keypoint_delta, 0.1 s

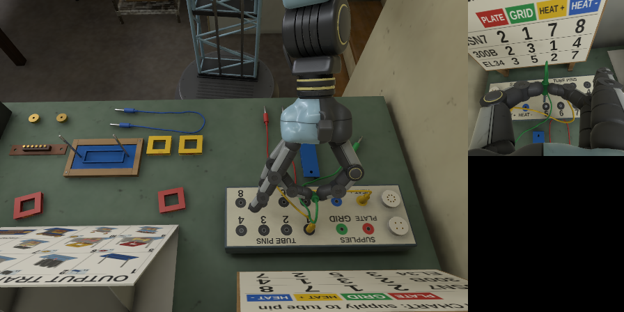R 134 489 185, 5 70 -72, -99 14 8, 6, tips 0 -17 158, 30 102 174, 0 12 160, -30 94 176. Camera 678, -1 88 48, 100 2 0

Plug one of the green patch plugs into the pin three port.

R484510501493486489505484487t500519487i500506496m500472479r500500500
